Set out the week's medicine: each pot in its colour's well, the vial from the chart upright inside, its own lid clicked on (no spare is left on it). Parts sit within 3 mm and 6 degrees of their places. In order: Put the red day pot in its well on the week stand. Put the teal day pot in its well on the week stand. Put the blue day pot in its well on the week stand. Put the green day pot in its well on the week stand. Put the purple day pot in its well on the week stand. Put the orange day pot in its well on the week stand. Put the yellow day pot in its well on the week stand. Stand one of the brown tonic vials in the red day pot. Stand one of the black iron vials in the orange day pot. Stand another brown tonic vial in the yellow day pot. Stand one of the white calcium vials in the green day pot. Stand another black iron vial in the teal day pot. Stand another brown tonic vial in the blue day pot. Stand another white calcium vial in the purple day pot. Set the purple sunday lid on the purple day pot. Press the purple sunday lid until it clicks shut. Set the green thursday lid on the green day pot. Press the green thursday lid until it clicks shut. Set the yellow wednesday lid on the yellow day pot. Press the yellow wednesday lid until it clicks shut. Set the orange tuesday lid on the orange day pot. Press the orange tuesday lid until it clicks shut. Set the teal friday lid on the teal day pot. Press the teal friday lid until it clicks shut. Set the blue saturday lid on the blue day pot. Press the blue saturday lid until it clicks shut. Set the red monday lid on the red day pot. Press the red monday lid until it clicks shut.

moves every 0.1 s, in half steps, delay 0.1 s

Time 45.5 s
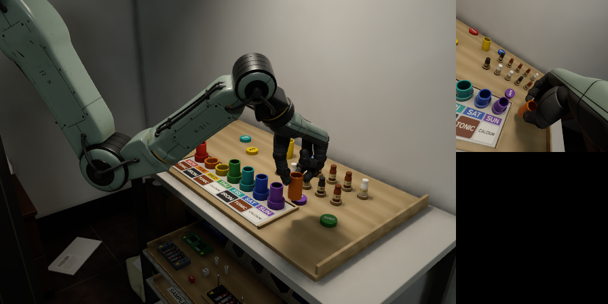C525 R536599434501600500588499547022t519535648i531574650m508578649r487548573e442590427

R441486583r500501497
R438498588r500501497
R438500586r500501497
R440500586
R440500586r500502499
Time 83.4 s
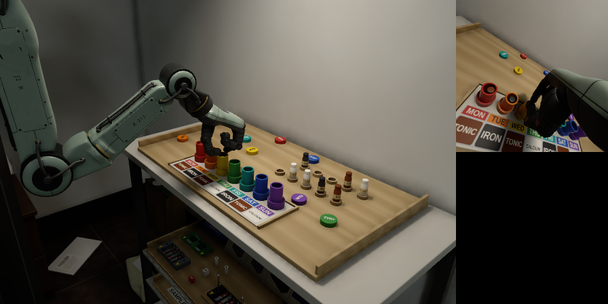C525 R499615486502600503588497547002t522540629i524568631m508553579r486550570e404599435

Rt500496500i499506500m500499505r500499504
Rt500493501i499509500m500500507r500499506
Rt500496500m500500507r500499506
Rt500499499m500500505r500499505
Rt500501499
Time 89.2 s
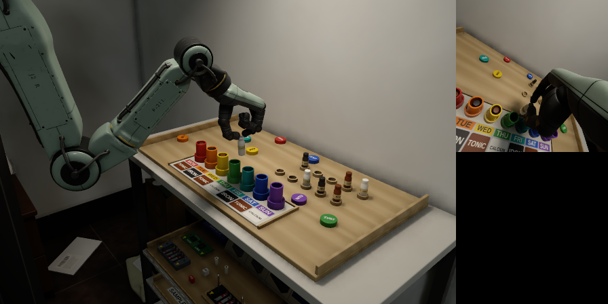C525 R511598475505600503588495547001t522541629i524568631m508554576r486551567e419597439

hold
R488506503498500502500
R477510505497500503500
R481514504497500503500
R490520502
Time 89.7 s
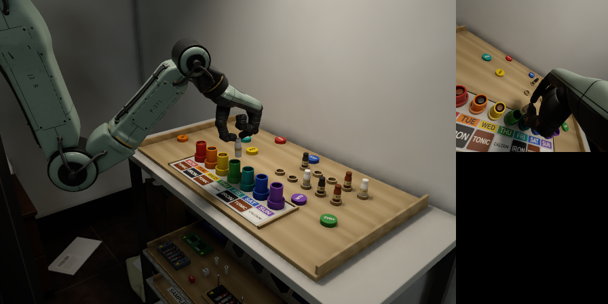C525 R508600475503600501588496547001t522541629i524568631m508554576r486551567e417598439

R498528502498500502500
R500534500
R498540500
R498546502
R500540502
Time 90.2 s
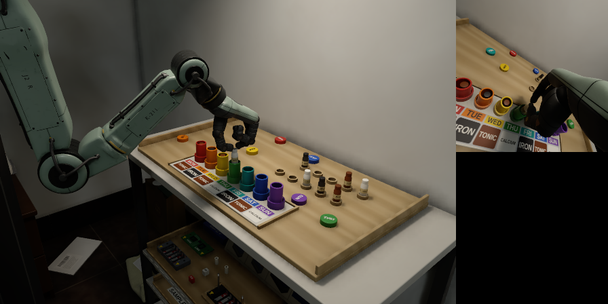C525 R507608476502600500588499547001t522541629i524568631m508554576r486551567e412598437

R500530500
R500514498
hold
R498500500t502508496m500500499r500501500
hold
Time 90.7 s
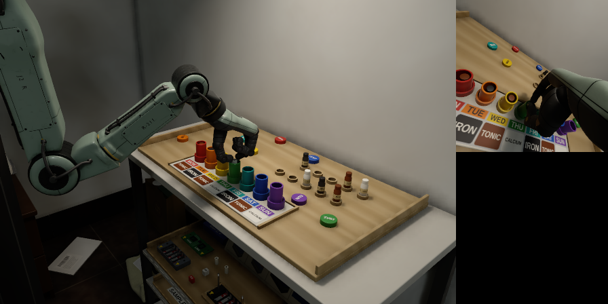C525 R507615476502600500588498547001t522541629i524568631m508554576r486551567e408599436

hold
hold
Rt501504498i501497498
Rt499500500i500499500
Rt500499500i500501500
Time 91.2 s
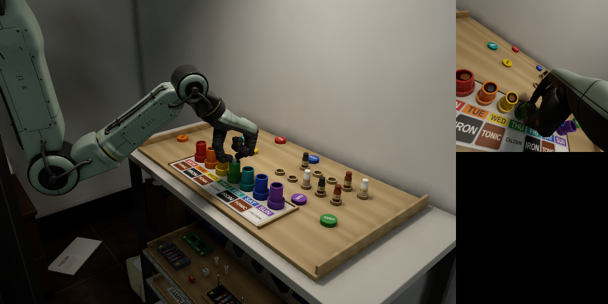C525 R506615476502600500588498547001t522541629i524568631m508554576r486552567e408599436

hold
Rt500498500i500502500m500500501r500500501
Rt500496500i499506500m500499506r500498505
Rt500493500i499509499m500498509r500499506
Rt500496499m500498509r500499506
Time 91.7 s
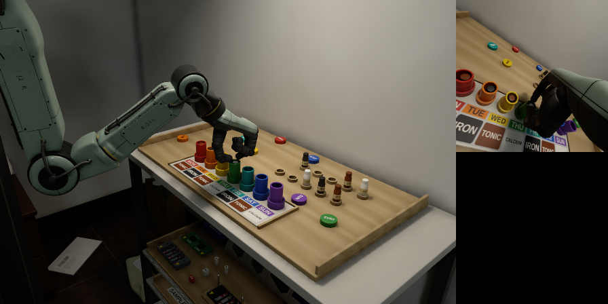C525 R506615476502600500588498547003t522539629i524569631m508554576r486552568e408599436

Rm499500507r500499506
Rt500501500r500498505
Rm500501503r500499504
hold
Rr500500501
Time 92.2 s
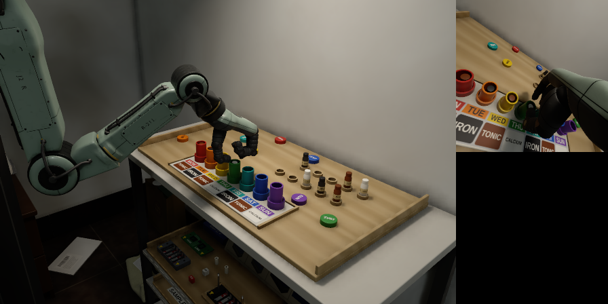C525 R506615476502600500588498547011t522535629i523578630m508552588r487549578e408599436

hold
R502492500502500498500
R505482497503500495500
R523476491503500495500
R551472482
R574476475
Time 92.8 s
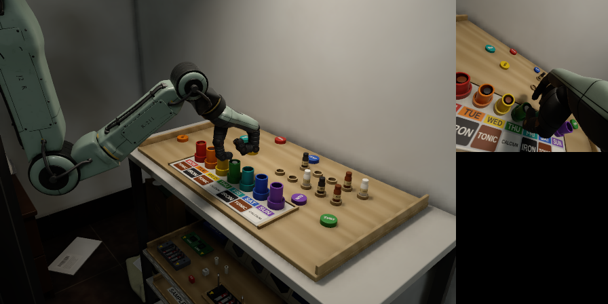C525 R509611475505600502588495547011t522535629i523578630m508552589r486549579e410598437

R588486472
R594492470
R593494468
R591498469
R593502468502502498500
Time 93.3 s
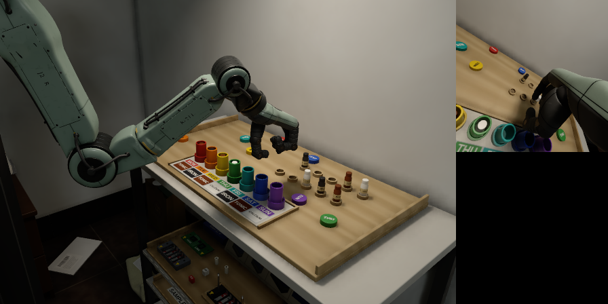C525 R530608469504600502588495547011t522535629i523578630m508552589r486549579e432594438

R591508469
R587516470
R574522475
R552524484
R529522491
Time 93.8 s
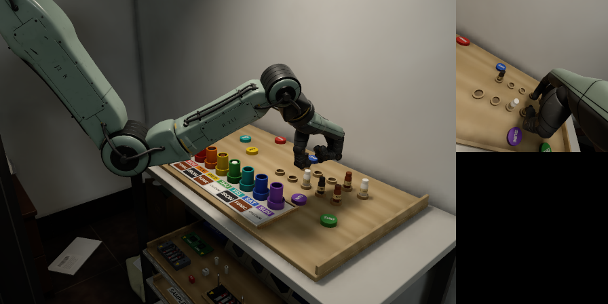C525 R557611460504600503588495547011t522535629i523578630m508552589r486549579e450587437

R511518495
R504514499
R500510500
R500506500
hold
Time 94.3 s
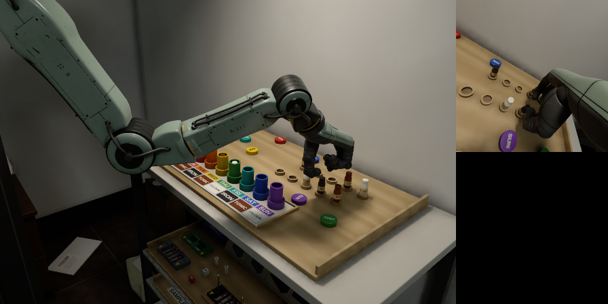C525 R561615459505600503588495547011t522535629i523578630m508552589r486549579e452586436

hold
hold
R500510502t500503500i500497501
R500520502t500504500i500496501
R498518500t500504500i500495500
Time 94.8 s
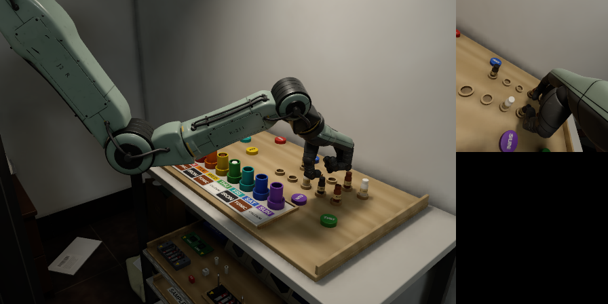C525 R561616459505600503588494546010t522536629i523577630m508552589r486549579e451586436

R500512500i501494500
Ri501494500
Rt500501500i501495500
Rt500503500i501494500
Rt500504500i500494500
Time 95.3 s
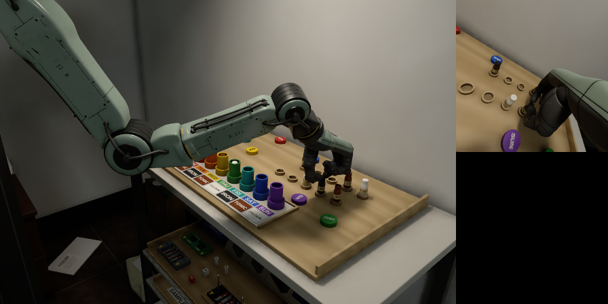C525 R561619459505600503588494546001t522540629i525568631m508552589r486549579e451586436

Rt500501498i500498498
R498500500t501503497i501497497m500500497r500500497
R500498500t501504497i501497497m500499496
R500494500t501507498i501494498m500500496r500500496
R500484500m500500496r500500497
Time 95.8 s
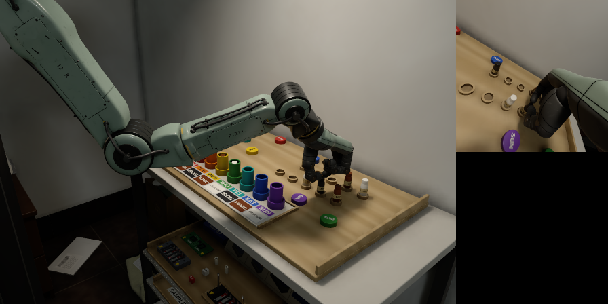C525 R561619459505600503588494546001t522540629i525567631m508552586r487549577e451586436

R498468500t501508497i501493497m500500496r500500497
R492442502i501493496m500500496r500500497
R480422503
R454422506t501509496i502492495m500500496r500501497
R428434510
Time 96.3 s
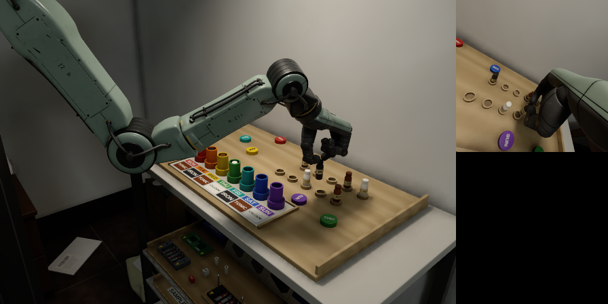C525 R558604459506600503588494546001t522540629i524567632m508552580r487549572e452586436

R409458515m500501497r500501497
R399480517
R397496515m500501498r500501498
R401502514
R417504513
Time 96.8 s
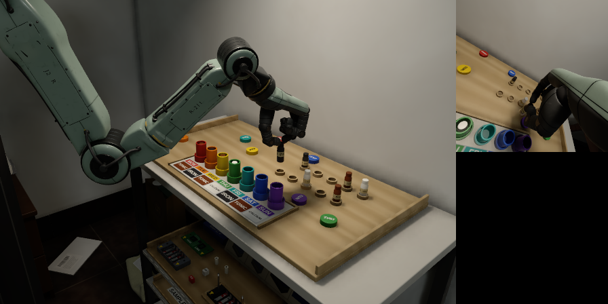C525 R532597462506600503588493546001t522540629i525567632m508553576r486551568e437592437

R437506510
R461508507
R478508503
R490506502
R494504501
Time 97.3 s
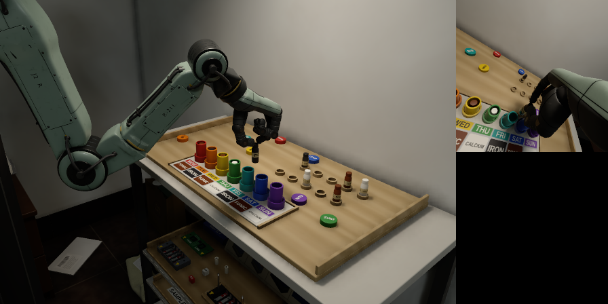C525 R519598464506600503588494546001t522540629i525567632m508553576r486551568e425596437

hold
hold
hold
R490506502500500502500
R481510504
R482514504500500502500
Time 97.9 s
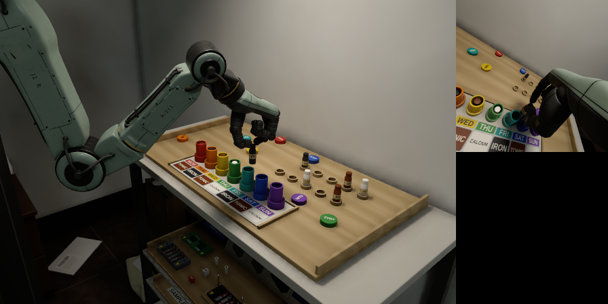C525 R517599464504600503588495546001t522540629i525567632m508553576r486551568e423596437

R492518502
R498528500500500502500
R500534500
R500542500
R498548500
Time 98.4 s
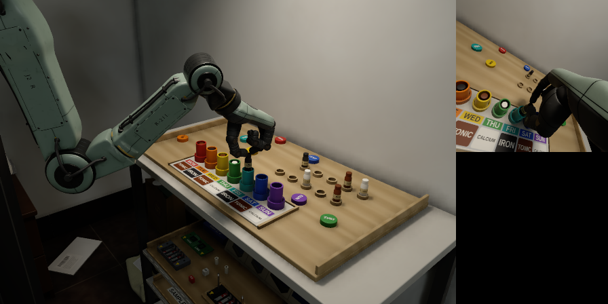C525 R515607465503600503588496546001t522540629i525567632m508553576r486551568e418597437

R498540500
R500528500
R500516500
hold
hold
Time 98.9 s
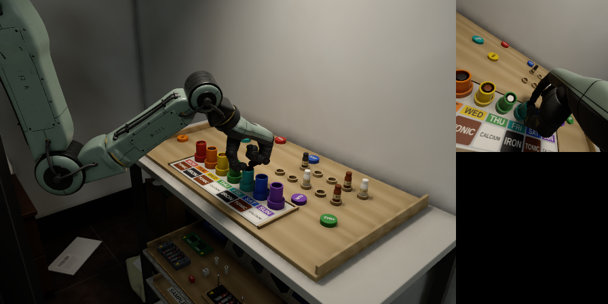C525 R515615465503600503588496546001t522540629i525567632m508553576r486551568e413598436

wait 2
Rt501506497i500494497r500501500
Rt500502499i500498499r500501500
Rt500499500i501500500r500499500
Ri501501500r500499500
Rt500499500i500502500
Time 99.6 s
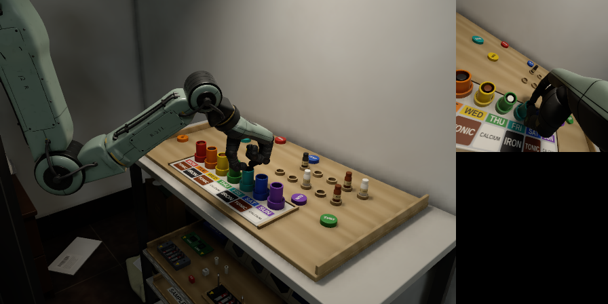C525 R515615465503600503588496546001t522540629i525567632m508553576r486551568e413598436

Rt500497500i499505500m500499504r500499503
Rt500495499i498508499m500498508r500499506
Rt500494501i498509499m500499510r500499506
Rt500497500m500500508r500499507
Rm500501505r500499506
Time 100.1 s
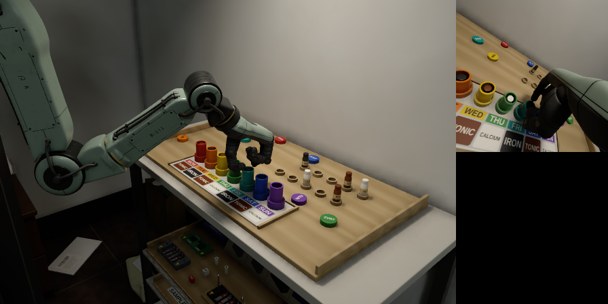C525 R515615465503600503588496546008t522536629i524574631m508552582r487549572e413598436

Rt500501499m500501503
hold
Ri500499500r500500501
R500498500
R502496500
R508488498500500498500
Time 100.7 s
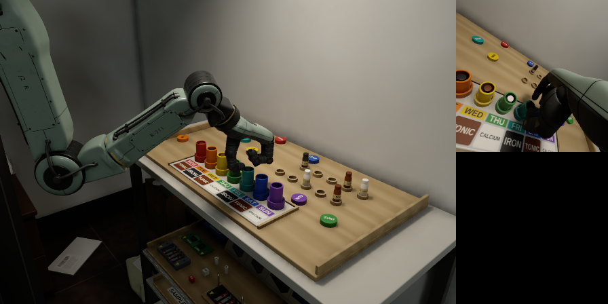C525 R515615465503600503588496546012t522534629i523578631m508553589r487548580e413598436

R517480494497500497500
R546478485
R575484477
R596490470
R601496467
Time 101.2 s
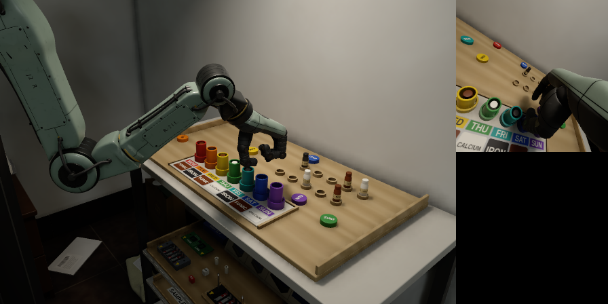C525 R525610462505600502588495547011t522534629i523578631m508553589r487548580e423596436

R601500467
R602500469
R602504469
R598510469
R580514473
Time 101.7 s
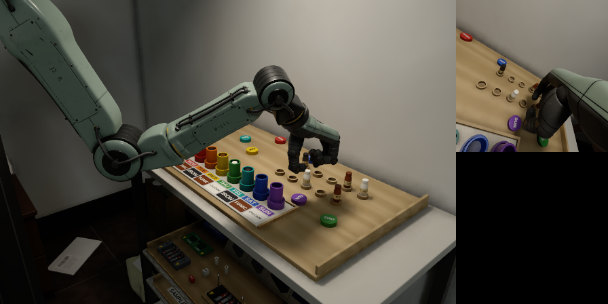C525 R553610454504600502588496547011t522534629i523578631m508553589r487548580e448588434

R557516481
R534518488
R515516494
R506512499
R502508500
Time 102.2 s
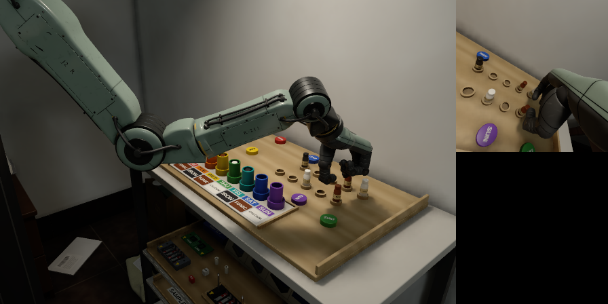C525 R568614449504600502588496547011t522534629i523578631m508553589r487548580e458582433

hold
hold
hold
R500510502t500503500i500496500
R500520502t500505500i500495500
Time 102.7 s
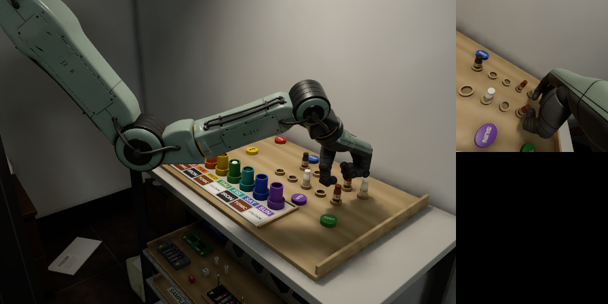C525 R568615449505600502588495546011t522534629i523578631m508553589r487548580e458582433

R500518500i500495500
R500510500i500495500
R498506500i500495500
Rt500501500i501495500
R500500500t500503500i501495500
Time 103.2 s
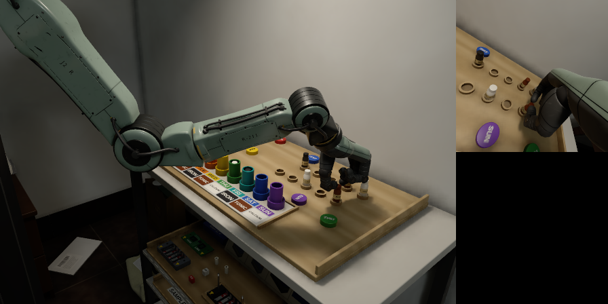C525 R568619449505600502588495547002t522540629i524569631m508553589r487548580e457583433

Rt500499500i500499500
R500500500t500502499i500498498r500500499
R500498500t501503498i501497497m500500497r500500497
Rt501505498i501496498m500500496r500500496
R500494500t501506498i501495498m500500496r500500496
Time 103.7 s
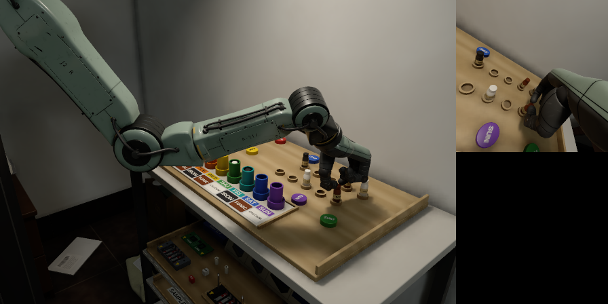C525 R568619449505600502588495546001t522540629i525567630m508553587r487548578e457583433

R500482500m500500496r500500497
R498468500t501507497i501494497m500500496r500500497
R492442500i501493497m500500496r500501497
R480422503
R456422506t500508496i501492496m500500496r500501497
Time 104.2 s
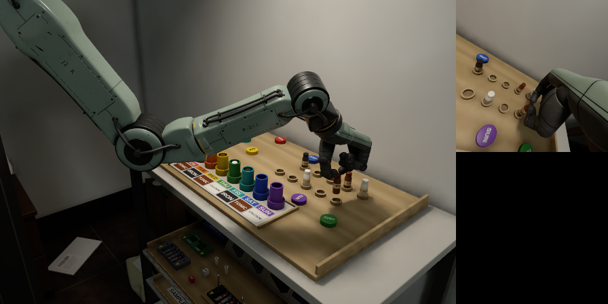C525 R567611450505600502588495546001t522540629i525567631m508553581r487549573e458582433

R430436510
R410458512m500501497r500501497
R401480514
R397494515
R401502514t501508497m500500499r500501499
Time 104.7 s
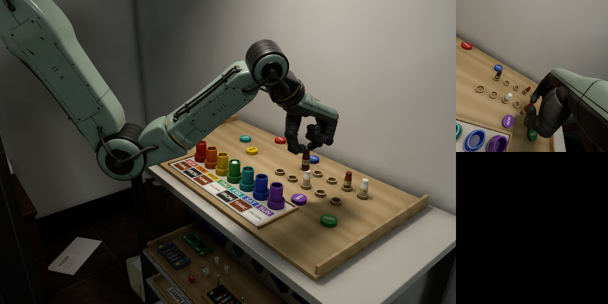C525 R545596452506600502589494546001t522540629i524567631m508554577r487550568e448588434

R418506510
R438508508501498504500
R461508507
R477506505
R488506503
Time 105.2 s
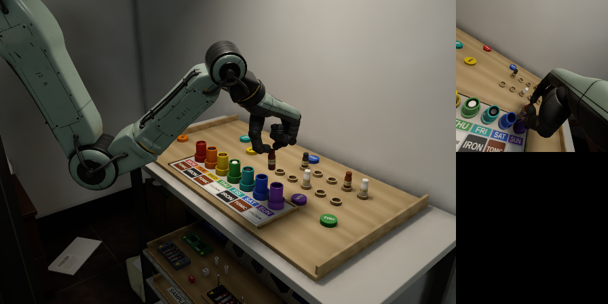C525 R528597454505600502588494547001t522540629i524567631m508554576r486551568e432594434

R496504499
R498504498
hold
hold
hold
R489504505502500502500
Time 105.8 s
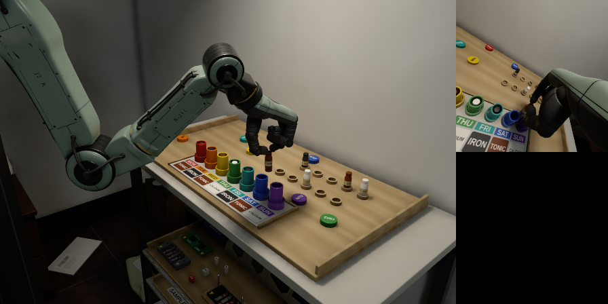C525 R526599454504600502588495547001t522540629i524567631m508554576r486551568e431595434

R479508507
R483514506501500504500
R493518504501500504500
R498526500
R500534500
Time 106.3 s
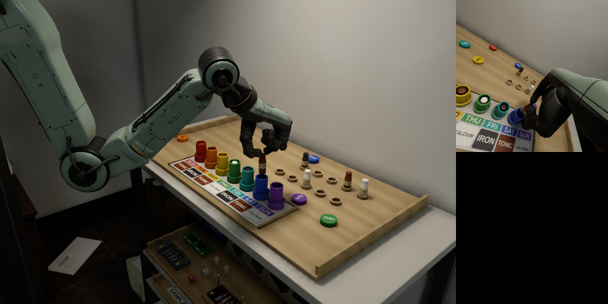C525 R523601455502600503588496547001t522540629i524567631m508554576r486551568e427596435

R498542500
R498546500
R498540500
R500528500
R500516500
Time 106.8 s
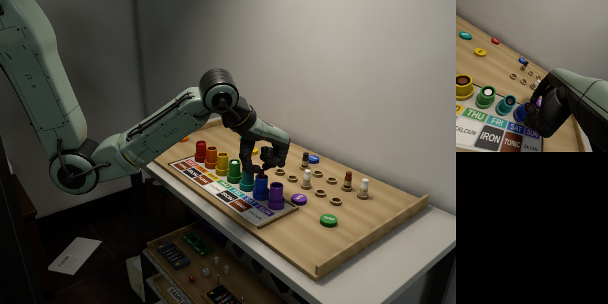C525 R523612455502600504588497547001t522540629i524567631m508554576r486551568e421597435

hold
hold
hold
Rt501504498i501496498
Rt500501500i500499500
Rt500499500i500501500
